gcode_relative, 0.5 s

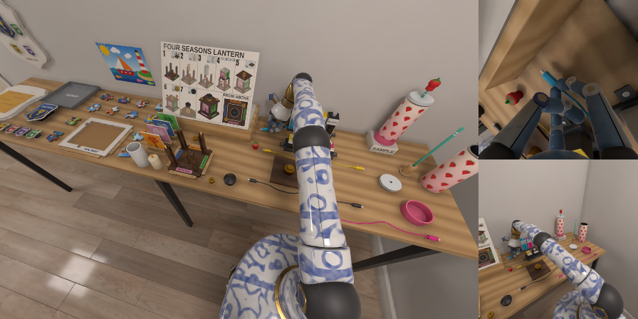R 676 204 32, -8 35 -93, 26 -89 -36, 13, tips 0 29 102, 9 0 144, -6 -2 141. Base. Camera 13 171 629, 59 16 -79, 27 -96 0

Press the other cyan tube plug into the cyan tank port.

G91 G1 X6.0 Y-34.9 Z105.6 A-13.4 B-11.6 C7.1 S9.4
